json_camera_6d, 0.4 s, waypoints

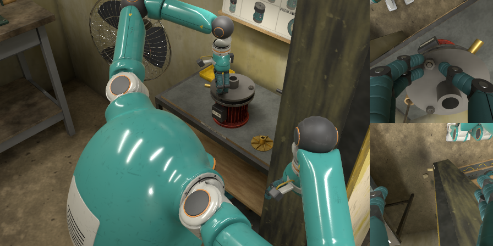R 239 198 856, 3 75 66, -53 -55 64, 126, tips 0 -75 146, 12 74 147, -12 74 147. L 123 -125 1399, 2 75 66, -18 -65 74, 21, tips 0 19 145, 12 -18 146, -12 -19 146. Base. Camera 1024, -3 -75 -66
{"right": {"position": [0.239, 0.198, 0.856], "rotation": [-0.848, 0.371, -0.379, -0.530, -0.551, 0.645], "gripper": 0.126, "thumb": [0.000, -0.075, 0.146], "index": [0.012, 0.074, 0.147], "middle": [-0.012, 0.074, 0.147]}, "left": {"position": [0.123, -0.125, 1.399], "rotation": [-0.983, 0.136, -0.123, -0.182, -0.647, 0.740], "gripper": 0.021, "thumb": [0.000, 0.019, 0.145], "index": [0.012, -0.018, 0.146], "middle": [-0.012, -0.019, 0.146]}, "base": [0.000, 0.000, 0.000]}

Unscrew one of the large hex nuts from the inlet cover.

{"right": {"position": [0.239, 0.199, 0.856], "rotation": [-0.848, 0.371, -0.379, -0.530, -0.552, 0.645], "gripper": 0.126, "thumb": [0.000, -0.075, 0.146], "index": [0.012, 0.074, 0.147], "middle": [-0.012, 0.074, 0.147]}, "left": {"position": [0.125, -0.125, 1.396], "rotation": [-0.753, -0.422, 0.505, 0.658, -0.508, 0.556], "gripper": 0.021, "thumb": [0.000, 0.019, 0.145], "index": [0.012, -0.018, 0.147], "middle": [-0.012, -0.018, 0.146]}, "base": [0.000, 0.000, 0.000]}
